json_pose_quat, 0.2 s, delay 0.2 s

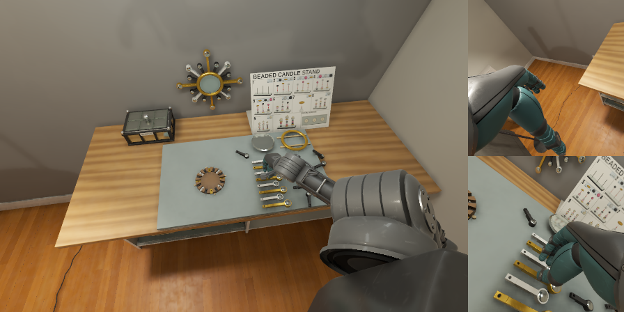R 226 -540 78, 1 1 -100, 51 -86 0, 16, tips 15 31 125, 24 62 125, 6 62 125, -10 40 66. L 548 119 442, 0 0 -100, -100 0 0, 96, tips 15 12 123, 21 -106 124, 4 -106 125, -13 -107 122. Base. Head -68 54. Camera 188 -68 815, 22 -55 -81, -93 -38 0
{"right": {"position": [0.226, -0.540, 0.078], "rotation": [0.002, -0.964, -0.267, -0.006], "gripper": 0.016, "thumb": [0.015, 0.031, 0.125], "index": [0.024, 0.062, 0.125], "middle": [0.006, 0.062, 0.125], "ring": [-0.010, 0.040, 0.066]}, "left": {"position": [0.548, 0.119, 0.442], "rotation": [0.000, 0.707, -0.707, 0.000], "gripper": 0.096, "thumb": [0.015, 0.012, 0.123], "index": [0.021, -0.106, 0.124], "middle": [0.004, -0.106, 0.125], "ring": [-0.013, -0.107, 0.122]}, "base": [0.000, 0.000, 0.000], "head": [-1.184, 0.940]}

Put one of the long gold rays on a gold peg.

{"right": {"position": [0.226, -0.540, 0.064]}}
